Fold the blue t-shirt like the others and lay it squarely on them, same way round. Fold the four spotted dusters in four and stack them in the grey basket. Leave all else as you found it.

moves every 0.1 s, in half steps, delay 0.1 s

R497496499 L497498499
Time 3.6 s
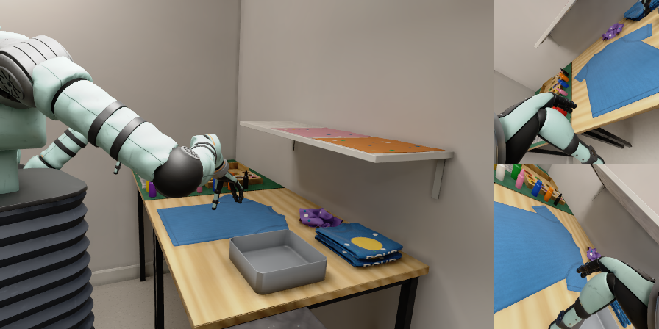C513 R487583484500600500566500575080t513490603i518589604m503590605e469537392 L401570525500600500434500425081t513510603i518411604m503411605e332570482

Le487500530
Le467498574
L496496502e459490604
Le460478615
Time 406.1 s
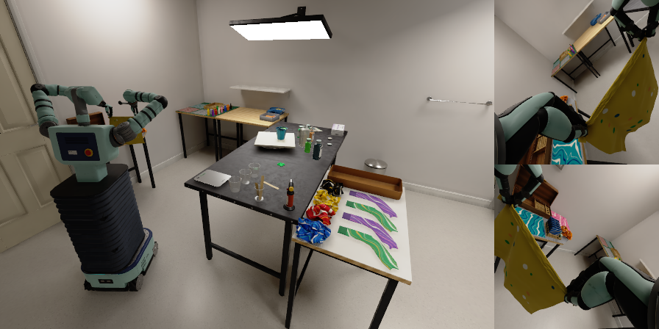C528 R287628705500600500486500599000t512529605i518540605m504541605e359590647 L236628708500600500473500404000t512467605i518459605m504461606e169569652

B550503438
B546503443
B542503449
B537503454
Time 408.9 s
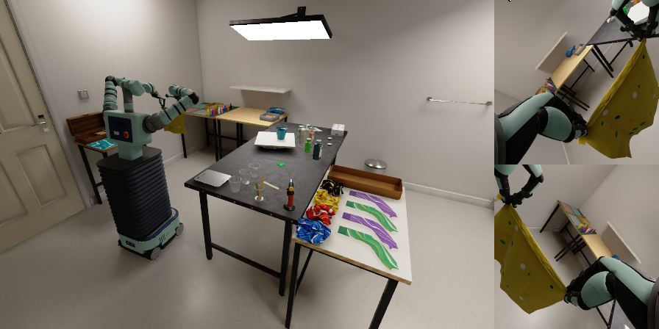C528 R359628768500600500520500598000t512529605i518539605m504541605e404591689 L312628789500600500442500419000t512467605i518459605m504461606e227569755

B553494498
B555493497
B557493498
B559493498
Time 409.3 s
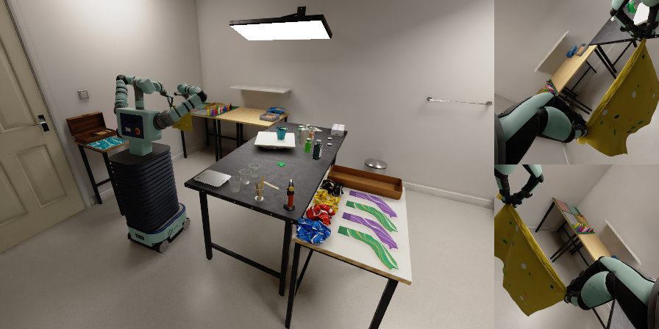C528 R371628786500600500521500598000t512529605i518539605m504541605e417590709 L324628807500600500441500419000t512467605i518459605m504461606e240569776

B560493498
B562493498
B563492498
B564492497
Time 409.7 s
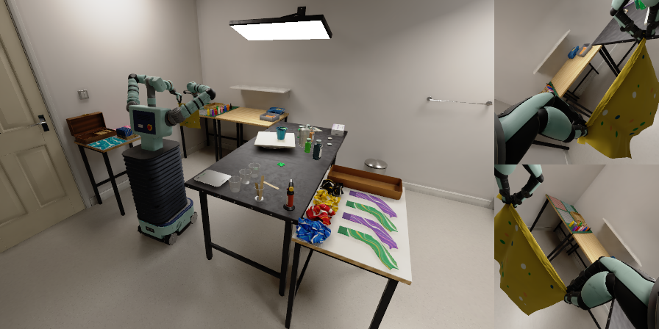C528 R385628808500600500522500598000t512529605i518539605m504541605e432590732 L339628830500600500441500419000t512467605i518459605m504461606e255569800

B565492497
B566492498
B567492498
B568492497
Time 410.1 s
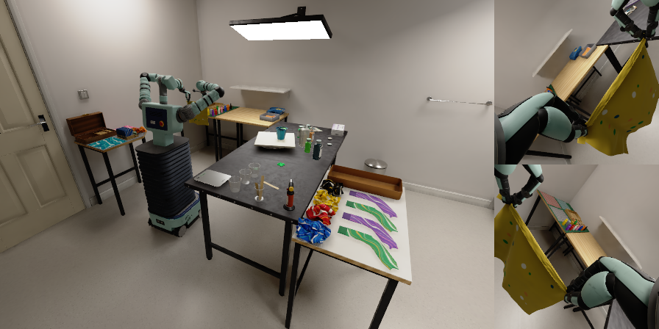C528 R404628836500600500522500597000t512529605i518539605m504541605e448590756 L358628857500600500440500420000t512467605i518459605m504461606e271569825

B568492497
B568492498
B568492498
B568492497
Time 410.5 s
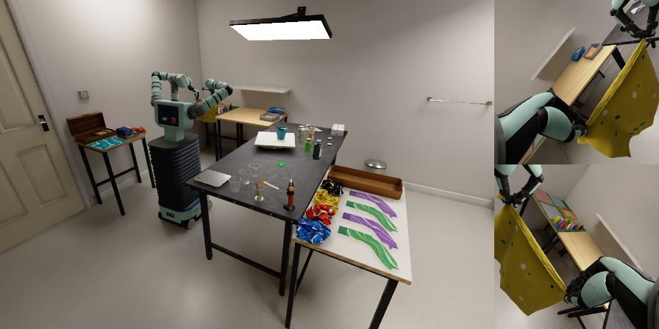C528 R419628858500600500523500597000t512529605i518539605m504541605e464590781 L373628880500600500440500420000t512467605i518459605m504461606e288569851

B568492497
B567492498
B566492498
B566492498
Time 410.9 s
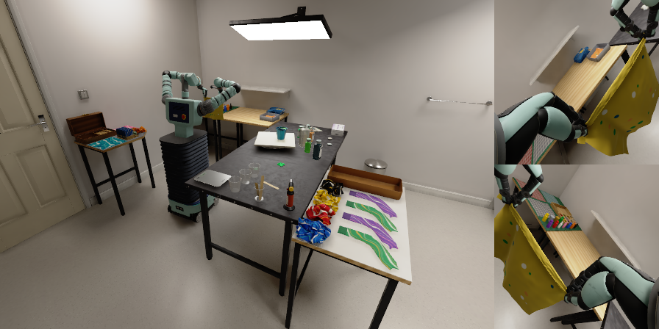C528 R436628883500600500524500597000t512529605i518539605m504541605e481590805 L390628905500600500439500421000t512467605i518459605m504461606e305569877

B565492498
B564492497
B563492497
B561493498
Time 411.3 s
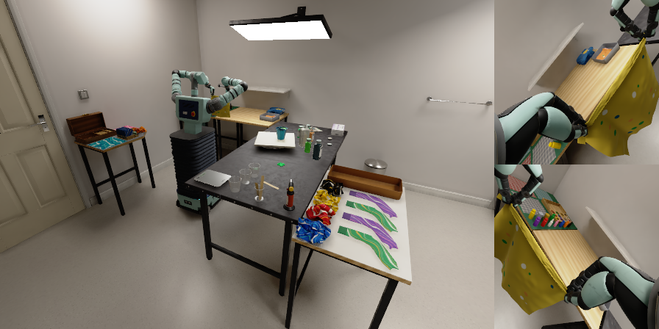C528 R455628909500600500525500597000t512529605i518539605m504541605e497590828 L409628932500600500438500421000t512467605i518459605m504461606e322569902

B560493498
B558493498
B556493498
B555493498
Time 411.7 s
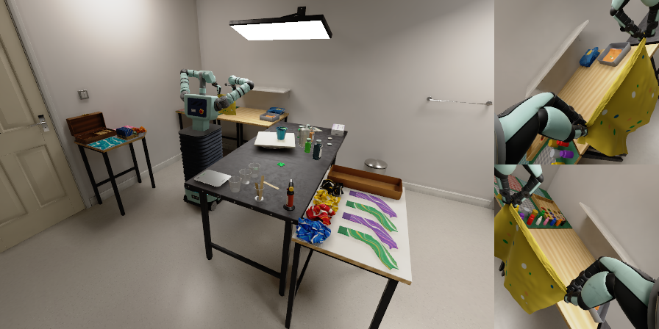C528 R468628928500600500525500597000t512529605i518539605m504541605e511590849 L423628951500600500438500422000t512467605i518459605m504461606e337569924

B553494498
B550494498
B547494498
B545495498
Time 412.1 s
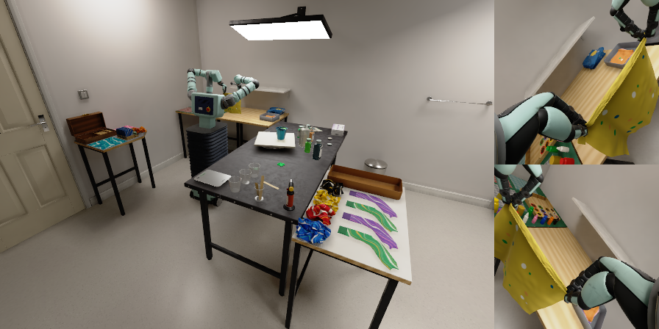C528 R482628947500600500526500597000t512529605i518539605m504541605e524590867 L436628970500600500437500422000t512467605i518459605m504461606e350569943

B543495499
B540495499
B538495499
B535496498
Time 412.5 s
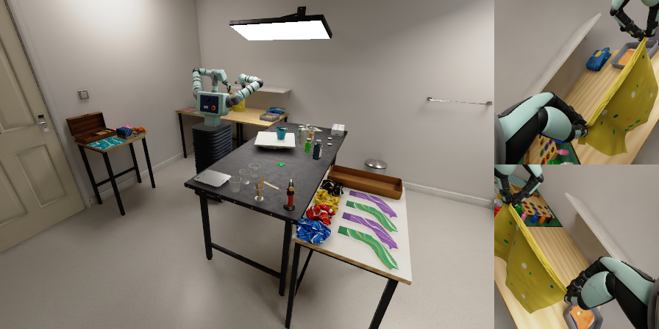C528 R493628962500600500526500597000t512529605i518539605m504541605e534590882 L447628985500600500437500422000t512467605i518459605m504461606e361569958

B532496499
B529497499
B526497499
B522497499
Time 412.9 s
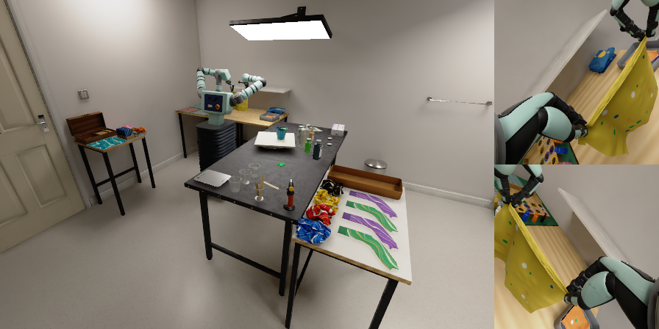C528 R501628973500600500527500596000t512529605i518539605m504541605e542590892 L456628997500600500437500423000t512467605i518459605m504461606e369569969

B519498499
B516498499
B513498500
B510499500
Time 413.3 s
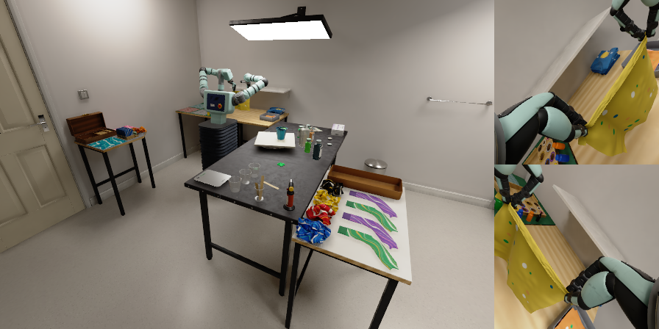C528 R506628980500600500527500596000t512529605i518539605m504541605e546590898 L461628999500600500437500423000t512467605i518459605m504461606e373569975

B506500500
hold
hold
hold
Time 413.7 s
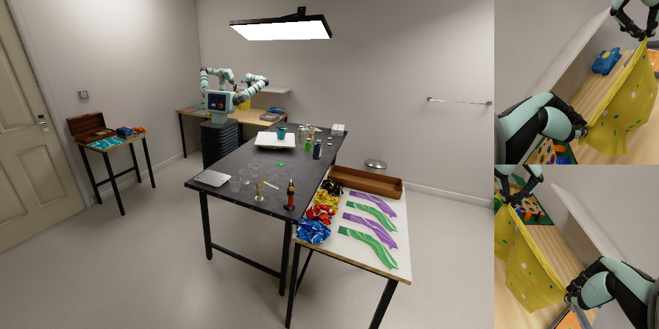C528 R507628982500600500527500596000t512529605i518539605m504541605e547590900 L462628999500600500437500423000t512467605i518459605m504461606e374569977

hold
hold
R500498500
hold
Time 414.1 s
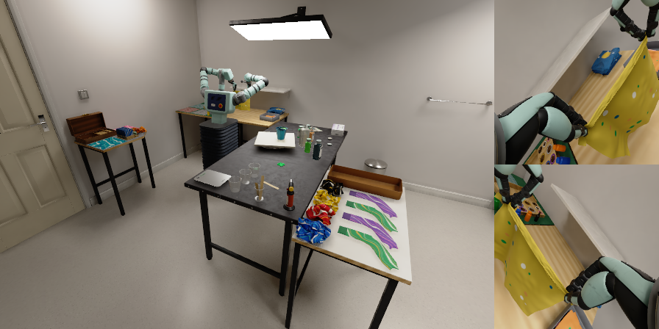C528 R507628981500600500527500596000t512529605i518539605m504541605e547590900 L462628999500600500437500423000t512467605i518459605m504461606e374569977

hold
hold
hold
hold
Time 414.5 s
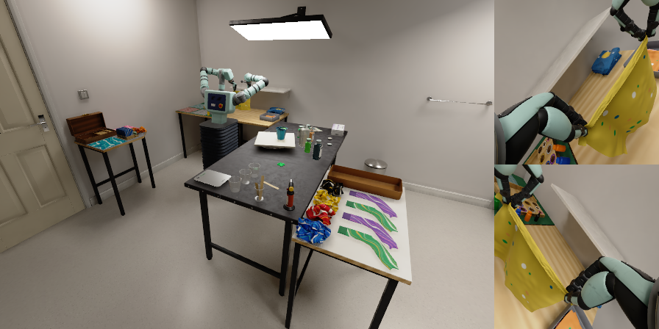C528 R507628981500600500527500596000t512529605i518539605m504541605e547590900 L462628999500600500437500423000t512467605i518459605m504461606e374569977

hold
hold
hold
hold
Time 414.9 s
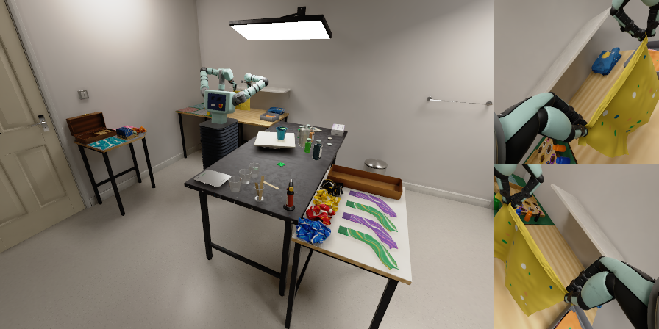C528 R507628981500600500527500596000t512529605i518539605m504541605e547590900 L462628999500600500437500423000t512467605i518459605m504461606e374569977

hold
hold
hold
hold
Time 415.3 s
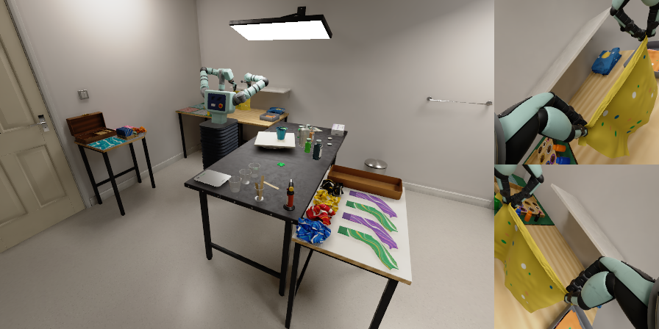C528 R507628981500600500527500596000t512529605i518539605m504541605e547590900 L462628999500600500437500423000t512467605i518459605m504461606e374569977

hold
hold
hold
hold
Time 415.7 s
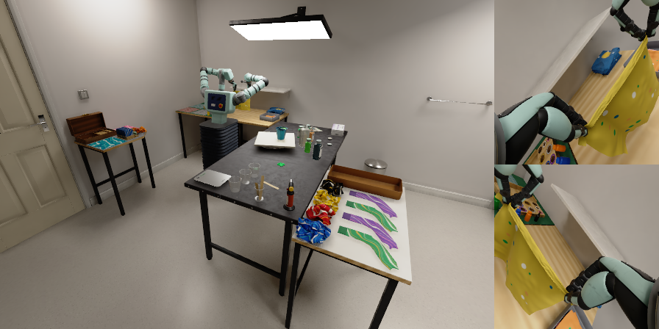C528 R507628981500600500527500596000t512529605i518539605m504541605e547590900 L462628999500600500437500423000t512467605i518459605m504461606e374569977

hold
hold
hold
hold
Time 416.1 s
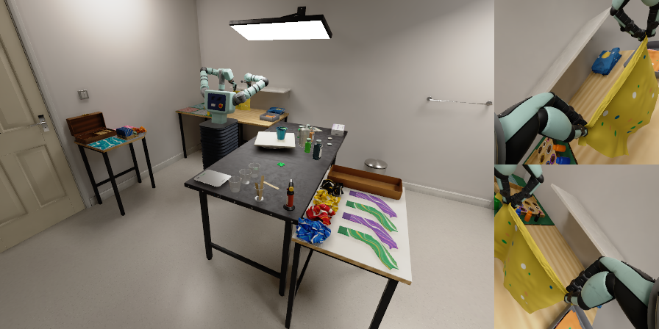C528 R507628981500600500527500596000t512529605i518539605m504541605e547590900 L462628999500600500437500423000t512467605i518459605m504461606e374569977

hold
hold
hold
hold
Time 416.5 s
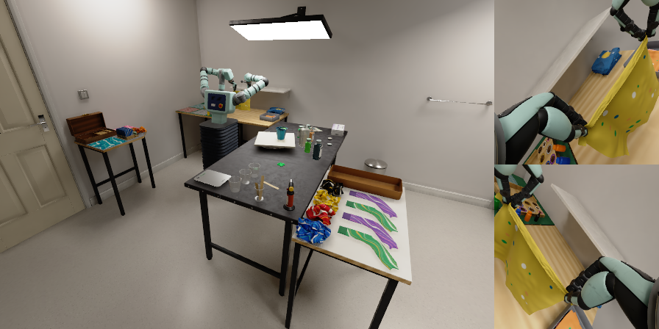C528 R507628981500600500527500596000t512529605i518539605m504541605e547590900 L462628999500600500437500423000t512467605i518459605m504461606e374569977

hold
R497498497 L497496497
R495498497 L493496496 B502499500
R491496496 L489498495 B503497499
R491498496 L489498495 B504496499
R489498493 L489498493 B505496499
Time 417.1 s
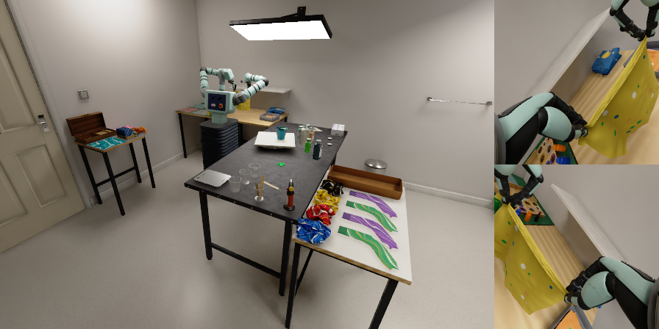C528 R507628981500600500527500596000t512529605i518539605m504541605e548590901 L462628999500600500436500423000t512467605i518459605m504461606e374569977

R485496493 L483496492 B506495499
R481498492 L479496493500498500500 B506494498
R477498491500498500500 L477498491 B507494498
R476496490 L476498488 B508493498
